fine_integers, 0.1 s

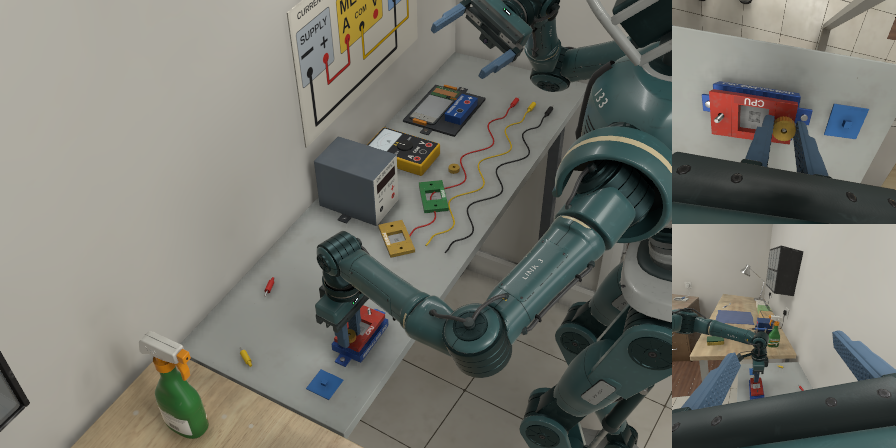R 372 44 457, 35 94 -7, 87 -29 40, 110. L 437 406 48, 0 0 -100, 14 99 0, 24. Base. Camera -97 1224 1214, 40 -62 -67, -87 -48 -9
37228,4357,45680,-13536,-14392,-16976,11000,43749,40580,4801,-2252,-31325,23,2448,0,0,0

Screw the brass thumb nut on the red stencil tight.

37213,4382,45686,-13536,-14396,-16977,11000,43749,40580,4801,-2389,-31315,23,4248,0,-1,1
